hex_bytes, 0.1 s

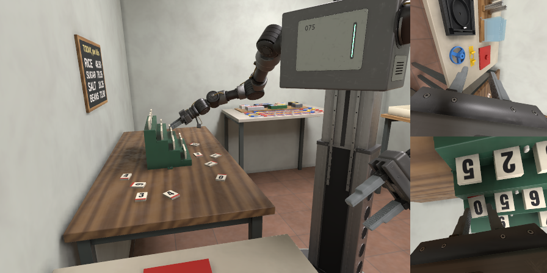R -202 304 1407, -85 51 -12, 19 9 -98, 35. L 288 269 422, -81 57 -16, -59 -79 17, 47. Base. Camera 419, -1 25 97, 100 4 0

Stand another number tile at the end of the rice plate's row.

8167F77F77DB7AA846C1F80080080080080080092A800800800
